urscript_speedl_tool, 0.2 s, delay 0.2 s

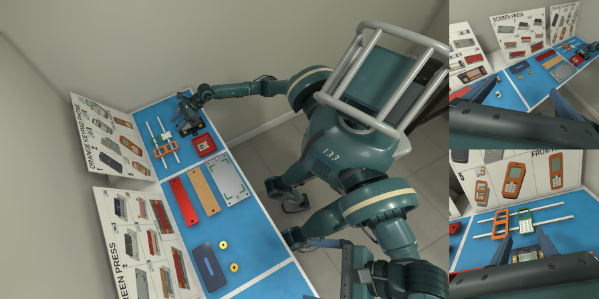R -314 930 695, -74 56 -38, -46 0 89, 50. L 141 657 56, -77 62 18, 28 8 96, 110. Base. Camera 988, -8 86 51, 100 9 0

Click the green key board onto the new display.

speedl(in_tool([0.045, 0.001, 0.115, 0.00, -0.01, 0.02]), a=5) # right
rq_move(140) # right
speedl(in_tool([0.000, 0.000, 0.000, 0.00, 0.00, 0.00]), a=5) # left
rq_move(0) # left
set_base([0.000, 0.000, 0.00])
